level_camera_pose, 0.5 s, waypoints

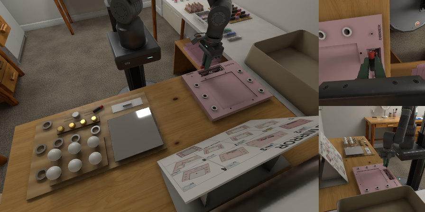R 206 470 578, -1 100 0, -35 0 94, 13. Base. Camera 553, -2 81 59, 100 3 0
R552618394499600500465500594013 B500500500

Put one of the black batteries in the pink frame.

R557621396500600500464500593000
